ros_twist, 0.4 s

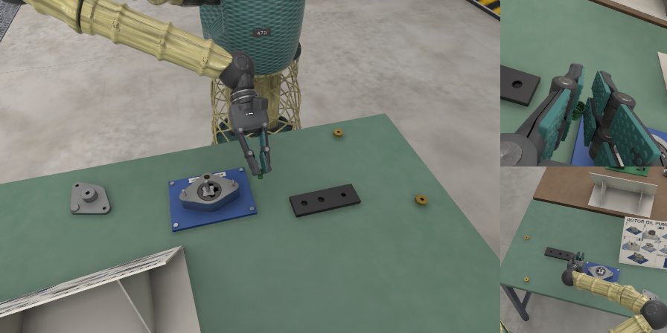R 740 -75 128, 82 13 -56, 16 -99 0, 12. Camera 1170 -133 664, -63 5 -78, 11 99 -2

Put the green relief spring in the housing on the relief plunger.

twist: {linear: {x: -0.067, y: -0.190, z: 0.009}, angular: {x: -0.01, y: -0.02, z: -0.02}}
gripper: {position: 0.007}
